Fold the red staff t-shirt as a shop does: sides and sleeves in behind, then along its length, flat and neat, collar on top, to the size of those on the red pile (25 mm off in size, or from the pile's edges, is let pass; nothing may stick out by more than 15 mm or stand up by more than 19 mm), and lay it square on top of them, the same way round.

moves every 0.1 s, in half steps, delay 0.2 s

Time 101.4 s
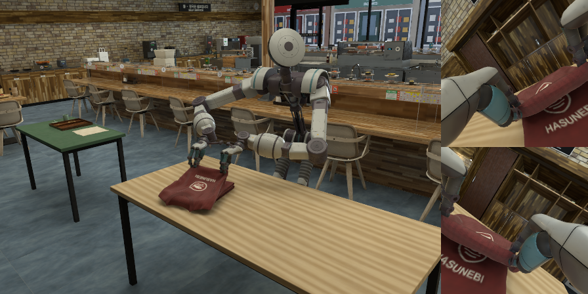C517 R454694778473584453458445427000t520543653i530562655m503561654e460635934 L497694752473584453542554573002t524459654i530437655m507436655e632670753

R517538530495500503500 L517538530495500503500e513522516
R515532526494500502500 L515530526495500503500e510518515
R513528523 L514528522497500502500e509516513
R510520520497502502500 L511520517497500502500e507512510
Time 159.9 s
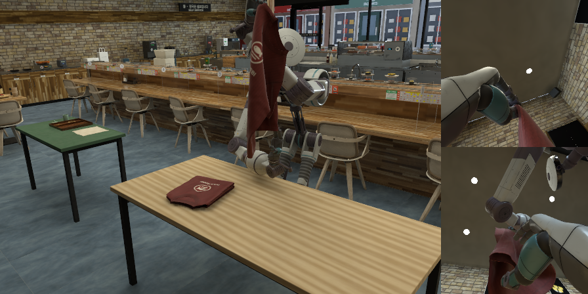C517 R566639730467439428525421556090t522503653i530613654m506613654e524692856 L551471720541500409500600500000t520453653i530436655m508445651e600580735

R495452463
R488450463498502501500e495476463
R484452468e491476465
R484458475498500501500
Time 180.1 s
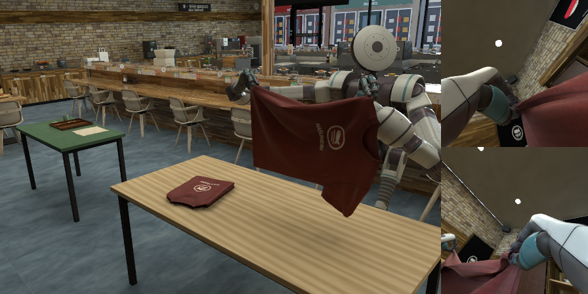C517 R536564703531518407505402482000t522547654i530563655m504557653e562604852 L639564601487519403503598519000t520453653i530436655m508445651e735649633

R441506443503512501500 L442506437502508499500e480490499
R440508441503514501500 L444506436503508501500e479488497
R438504442503514501500 L444506436503508501500e476486496
R438506442503514501500 L442506437502508499500e476486496
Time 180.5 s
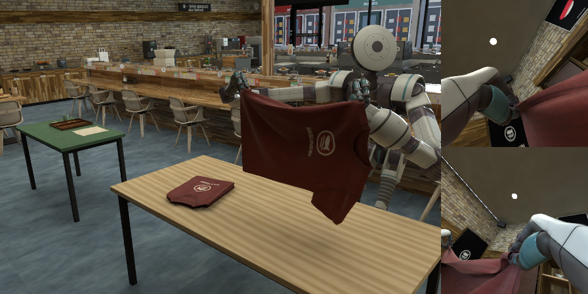C517 R523565690524521405504402480000t522547654i530563655m504557653e558605839 L626565587483521404504598521000t520453653i530436655m508445651e730647633

R440506444501512502500 L442508437502508499500e473484499
R441506443501512502500 L442504437500508500500e473482499
R440506441503514501500 L444504436501508502500e470480498
R440506441503514501500 L442508437503508501500e468480499
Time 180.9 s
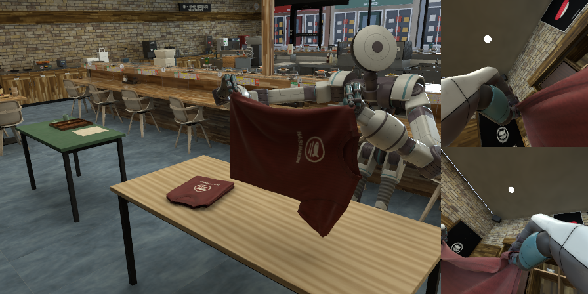C517 R508567676515522404503402478000t522547654i530563655m504557653e556604824 L612566572478523405506597522000t520453653i530436655m508445651e724643632

R438504442503514501500 L442506437502508499500e466478499
R438504442503514501500 L442506437502508499500e464476500
R441506443503512501500 L442506437502508499500e461474502
R441506443502512499500 L445502438500508500500e461470502
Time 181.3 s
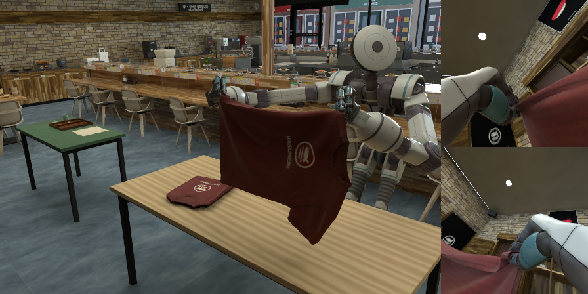C517 R496568665507524403501403476000t522547654i530563655m504557653e555602807 L601568560474524407507597523000t520453653i530436655m508445651e716639632

R445504448500512500500 L450504445501508502500e463472502
R453506454501512502500 L457504449501506502500e466474503
R462502463503510501500 L464504459502504499500e469476504
R469502470503508501500 L472500468500504500500e476478504
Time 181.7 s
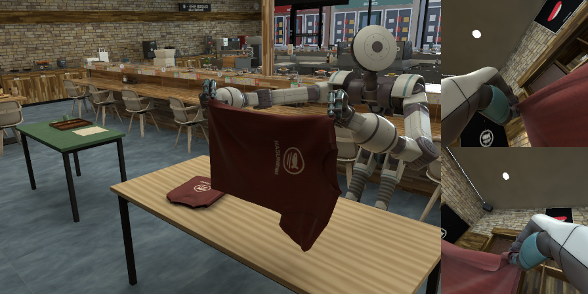C517 R484569653501524403499403476000t522547654i530563655m504557653e558598788 L589569547469525408508597524000t520453653i530436655m508445651e707633633

R476502478501506502500 L479500478500504500500
R482500483500506500500 L485500484
R490500492 L492502491
L498500497500502500500
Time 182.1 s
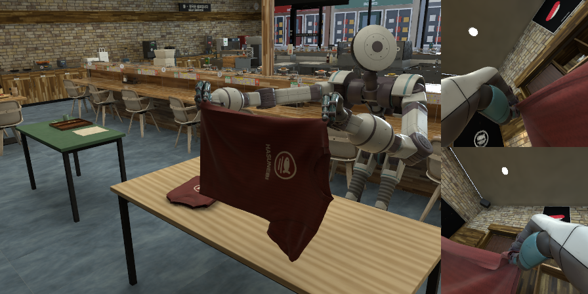C517 R477570647496525403499403475000t522547654i530563655m504557653e561595776 L583569541467526409509597524000t520453653i530436655m508445651e703629634

hold
hold
hold
hold
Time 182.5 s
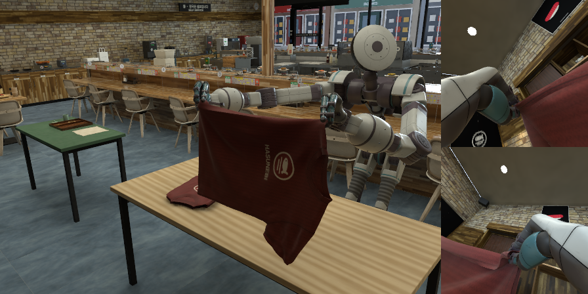C517 R476570647495525403498403475000t522547654i530563655m504557653e561595776 L582569540467526409509597524000t520453653i530436655m508445651e703629634

hold
L502500499
L502500499
hold
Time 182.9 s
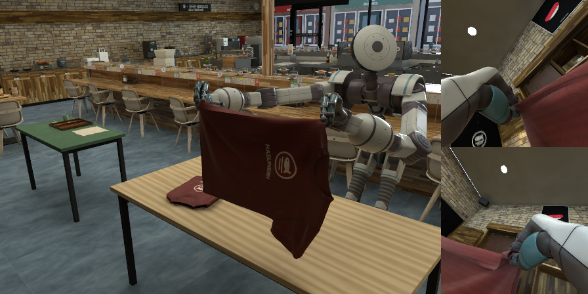C517 R476570646495525403498403475000t522547654i530563655m504557653e561595776 L582570540467526409509597524000t520453653i530436655m508445651e703629634

hold
hold
hold
hold
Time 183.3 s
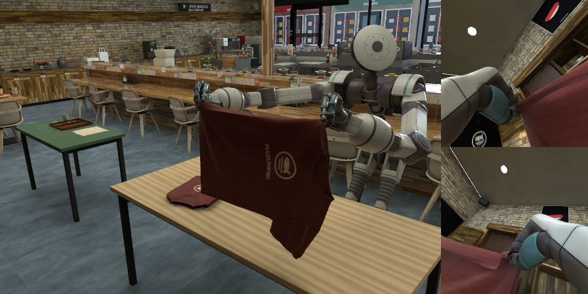C517 R477570647495525403498403475000t522547654i530563655m504557653e561595776 L583570540467526409509597524000t520453653i530436655m508445651e703629634

hold
hold
hold
hold
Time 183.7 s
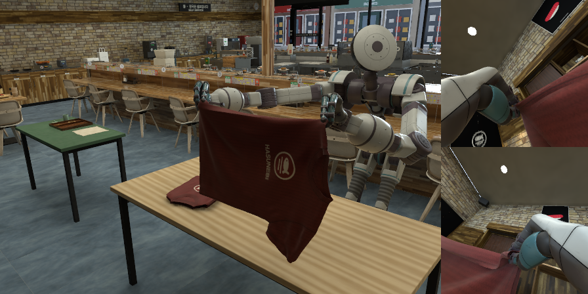C517 R477570647495525403498403475000t522547654i530563655m504557653e561595776 L583570540467526409509597524000t520453653i530436655m508445651e703629634

hold
hold
hold
hold
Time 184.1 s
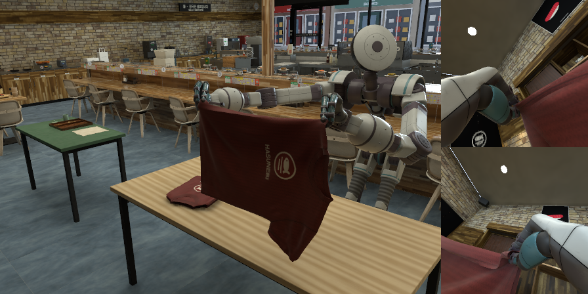C517 R477570647495525403498403475000t522547654i530563655m504557653e561595776 L583570540467526409509597524000t520453653i530436655m508445651e703629634

R503502505501500502500 L505504504
R509506511503500501500 L511508510502500499500
R516512518 L517512515
R521514525503498501500 L521512522503498501500
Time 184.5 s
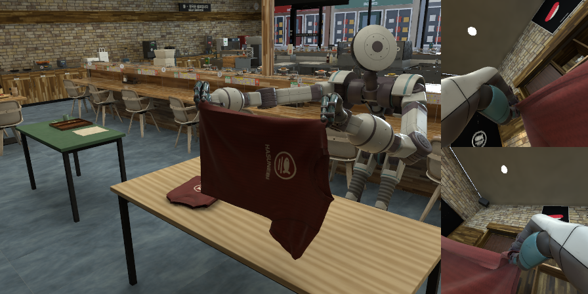C517 R477571647495526404499404474000t522547654i530563655m504557653e560596779 L584571541467526409510596525000t520453653i530436655m508445651e704630634

R524520530503498501500 L525520527504498499500
R531524533504498499500 L530526531
R537532538506498498500 L536532534505500497500e543532496
R540534543506498498500 L540536536505498497500e547532496
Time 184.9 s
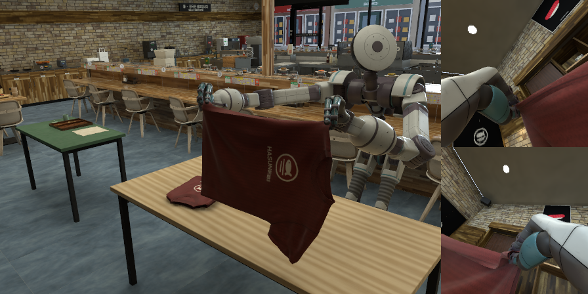C517 R482574652495528404499404472000t522547654i530563655m504557653e557601793 L588574545467528410510596527000t520453653i530436655m508445651e710636634

R543536544504496499500 L542538539506498498500e545534499
R543538544506496501500 L541540540506498498500e543536503
R539538541506496501500 L540540539506498498500e544534505
R539540541506496498500 L538544537506498498500e542532506
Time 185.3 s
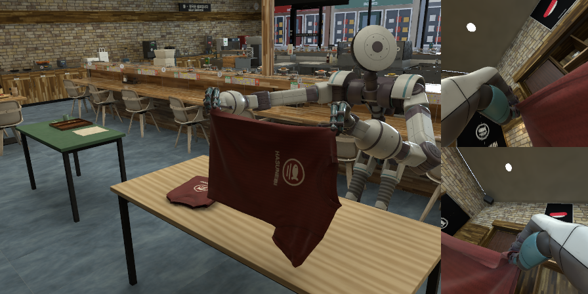C517 R491582661497532405499405468000t522547654i530563655m504557653e556606810 L596582554468532411511595530000t520453653i530436655m508445651e720643633

R540542539506496498500 L538544537506498498500
R538544540507496500500 L538544537507498496500
R537546538507496500500 L537546535507498496500
R537546538507496500500 L537546535506498498500
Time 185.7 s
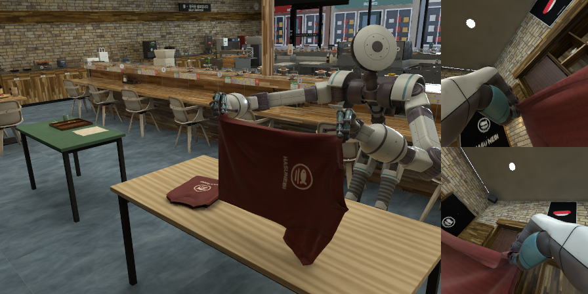C517 R499591669498536407499407464000t522547654i530563655m504557653e557609824 L605592562470536412512593534000t520453653i530436655m508445651e729650635

R536548536 L536548534506500498500e542528509
R536548536504498499500 L535548535506500498500e543524508
R536550536507496500500 L536548534506498498500e540524510
R536546536507496500500 L537548535506498498500e539526513
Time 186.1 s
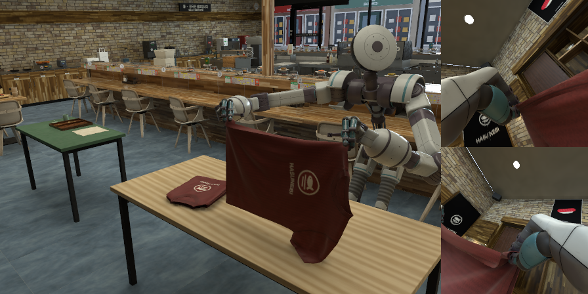C517 R507601677500540408500408460000t522547654i530563655m504557653e559613835 L613602569470541414513591538000t520453653i530436655m508445651e738657637

R536548536507496500500 L536546536505498497500e539524513
R536550536507498500500 L535546535505498497500e538522514
R536548536507498500500 L536548534506498498500e539522515
R536548536506496498500 L536550534508498497500
